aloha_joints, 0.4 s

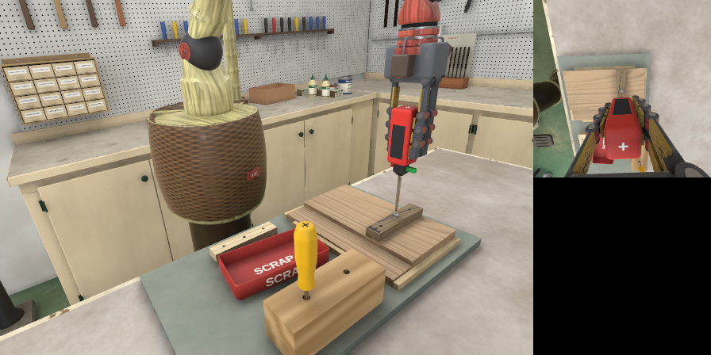R joints 6 32 7 92 -3 48 103, 672 -75 231, 1 -4 -100, 96 -29 2, 41. Torso joints 405. Base. Camera 821 -686 435, -58 71 -41, 79 61 -7
[0.101, 0.565, 0.115, 1.607, -0.052, 0.831, 1.805, 0.31, 0.405, 0.000, 0.000, 0.000]

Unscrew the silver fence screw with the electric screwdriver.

[0.207, 0.565, 0.100, 1.569, -0.049, 0.879, 1.694, 0.24, 0.405, 0.000, 0.000, 0.000]
